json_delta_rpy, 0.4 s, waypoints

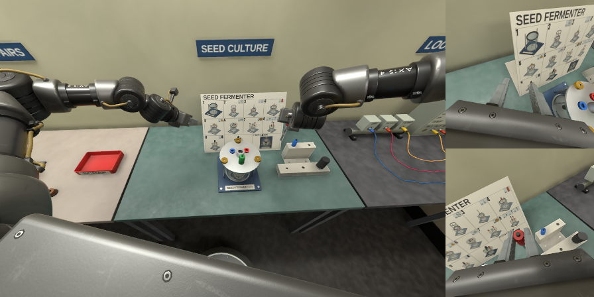R 647 -157 305, 76 -8 -64, -10 -100 0, 18. L 632 269 245, 66 -25 -71, -35 -94 0, 43. Base. Camera 126 15 686, 63 13 -76, 20 -98 0

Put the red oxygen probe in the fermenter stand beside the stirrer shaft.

{"right": {"position": {"x": -42.1, "y": 91.1, "z": 8.9}, "rotation": {"roll": -0.1, "pitch": 0.1, "yaw": -0.2}, "grip": 0.00}, "left": {"position": {"x": -0.4, "y": 0.8, "z": 0.4}, "rotation": {"roll": -0.1, "pitch": 0.0, "yaw": 0.0}}}
